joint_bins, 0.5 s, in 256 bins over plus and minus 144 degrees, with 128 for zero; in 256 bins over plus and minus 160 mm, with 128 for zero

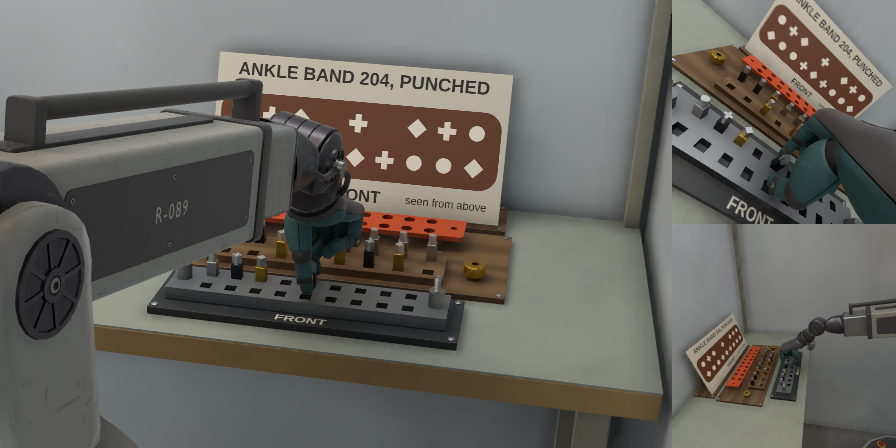R joints -11 77 59 10 -37 -15, 679 155 36, 7 2 -100, 94 34 7, 8, tips 15 28 122, 15 68 123, 7 35 82, -8 31 76, -18 31 68. Torso joints 696. Base. Camera -280 -465 604, 78 48 -41, 53 -84 3

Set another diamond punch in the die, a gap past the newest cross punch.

128 134 154 128 121 128 24 128 128 128 128 128 128 127 129 132 128 127 129 128 129 130 128 128 128 128
